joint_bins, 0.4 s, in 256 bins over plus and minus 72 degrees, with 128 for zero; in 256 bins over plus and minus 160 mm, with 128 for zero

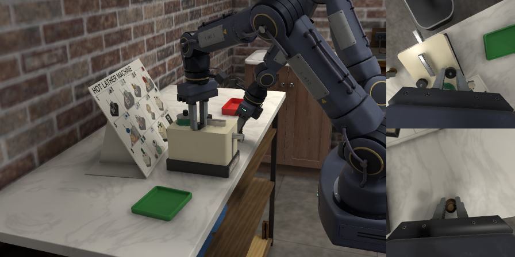R joints -24 30 -33 121 -30 8 28, 475 -248 33, 42 -4 -91, -11 -99 0, 23. L joints -21 42 8 76 -24 73 -173, 516 34 151, 0 0 -100, 48 88 0, 25. Torso joints 511. Base. Camera 132 1123 555, 32 -88 -34, -94 -34 -3

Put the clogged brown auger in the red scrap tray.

128 128 128 128 128 128 128 1 127 128 127 128 129 128 127 91 128 128 128 128
